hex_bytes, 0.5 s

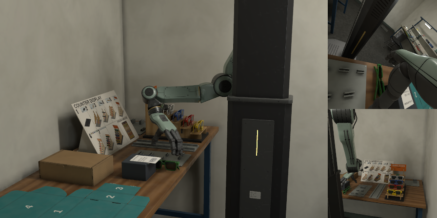R 3 574 1788, -9 99 -8, 65 0 -76, 115, tips 19 -32 137, 27 143 137, 5 144 138, -16 145 134. Base. Camera 656, 0 21 98, 100 1 0

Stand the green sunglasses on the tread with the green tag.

6C88BC8857767EE37B000800800800800800800800800800800800800800800800
